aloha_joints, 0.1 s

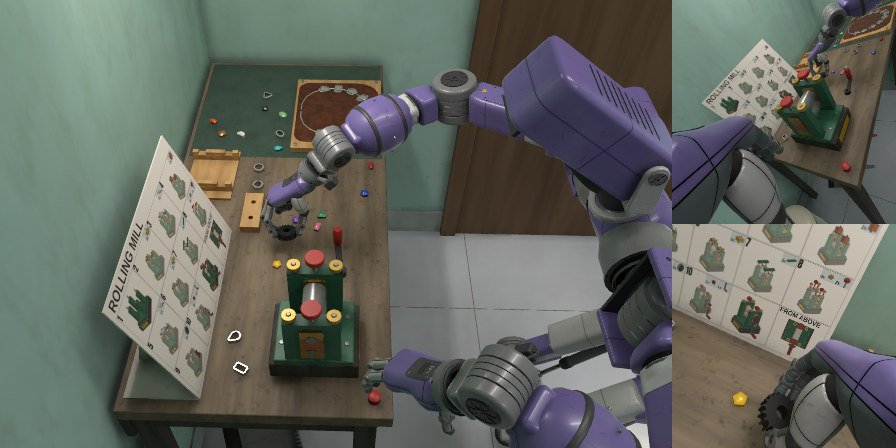R joints 112 44 -86 77 70 -47 44, 683 -194 57, -1 25 -97, 100 0 0, 34, tips 15 22 124, 25 71 125, 6 71 125, -10 42 56. L joints 133 84 -72 113 107 -78 -7, 448 310 273, 0 0 -100, -77 64 0, 96, tips 15 12 123, 21 -106 124, 4 -106 125, -13 -107 122. Torso joints 316. Base. Camera 539 722 1095, 2 -67 -74, -100 -3 -1
[2.324, 1.467, -1.253, 1.969, 1.875, -1.365, -0.128, 1.00, 0.015, 0.012, 0.123, 0.021, -0.106, 0.124, 0.004, -0.106, 0.125, -0.013, -0.107, 0.122, 1.959, 0.772, -1.503, 1.352, 1.222, -0.817, 0.761, 0.36, 0.015, 0.022, 0.124, 0.025, 0.071, 0.125, 0.006, 0.071, 0.125, -0.010, 0.042, 0.056, 0.316, 0.000, 0.000, 0.000]

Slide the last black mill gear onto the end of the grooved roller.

[2.323, 1.467, -1.254, 1.970, 1.874, -1.364, -0.128, 1.00, 0.015, 0.012, 0.123, 0.021, -0.106, 0.124, 0.004, -0.106, 0.125, -0.013, -0.107, 0.122, 1.863, 0.867, -1.394, 1.428, 1.493, -0.664, 0.694, 0.20, 0.018, 0.050, 0.115, 0.022, 0.056, 0.121, 0.006, 0.056, 0.120, -0.010, 0.042, 0.057, 0.317, 0.000, 0.000, 0.000]
